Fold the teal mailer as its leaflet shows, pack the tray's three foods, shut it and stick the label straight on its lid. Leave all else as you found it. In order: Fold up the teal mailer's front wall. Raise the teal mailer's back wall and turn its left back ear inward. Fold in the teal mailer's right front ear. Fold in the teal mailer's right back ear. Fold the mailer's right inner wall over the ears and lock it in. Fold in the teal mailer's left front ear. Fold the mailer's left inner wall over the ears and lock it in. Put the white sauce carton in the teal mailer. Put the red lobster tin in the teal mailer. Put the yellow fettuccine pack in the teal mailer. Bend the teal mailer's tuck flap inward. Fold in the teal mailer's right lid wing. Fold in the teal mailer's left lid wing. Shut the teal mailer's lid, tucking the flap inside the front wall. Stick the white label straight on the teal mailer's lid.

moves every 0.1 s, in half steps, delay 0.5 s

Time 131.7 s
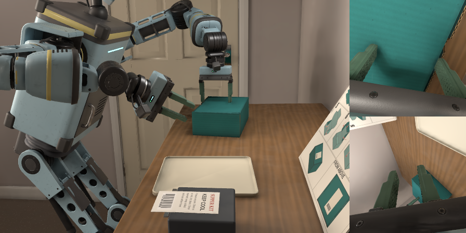C515 R503559473581551531446584504030e383520442 L531576579499600500404499528091e506497648

R465512396492518509500e483502507
R463516397492516507500
R466520397492514507500
R466522397492514507500
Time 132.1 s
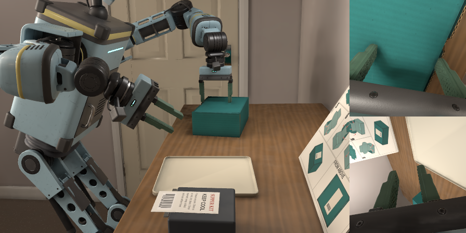C515 R495560451580558516441581506030e374518445 L531576579499600500404499528091e506497648

R464522398492514507500
R465522404492514507500
R479514440
hold
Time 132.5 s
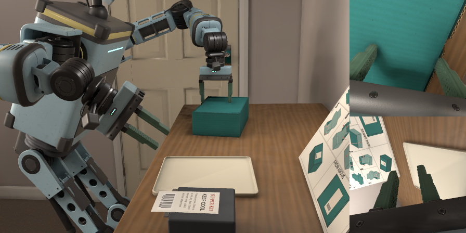C515 R488562428578563502437577508030e370517447 L531576579499600500404499528091e506497648

hold
R503500501
R502500499498500501514e500506500 L501502502501500502460
L505484504501500502460
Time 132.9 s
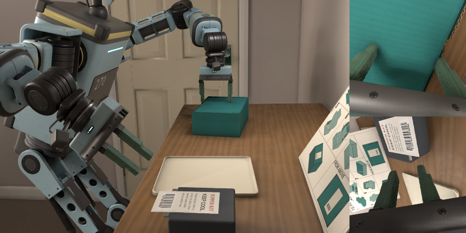C515 R480567406574567490434575510030e371518447 L531576579499600500404499528091e506497648

L509462511499500503460
L520452523491500501460
L533458537486498499460
L545466550481498499460e490498571
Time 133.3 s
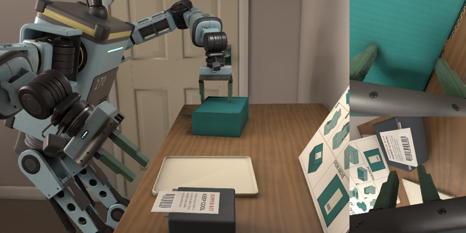C515 R479567404574567489434574510030e371518447 L531576579499600500404499528091e506497648

L553470559478498499469e488506579
L557472562476498498500e488516579
L557472562476500498500e487520573
L556472565478500499500e484520565
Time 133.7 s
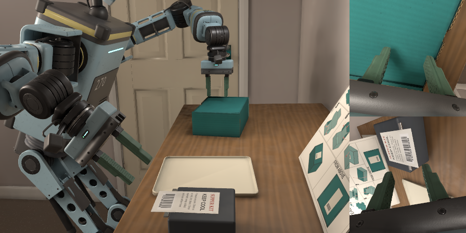C515 R479567403573567489434574510044e371519447 L533570582499600498404499528046e505495652

L553474559478498499500e488520551
L533484537
L511492512495500499500
hold
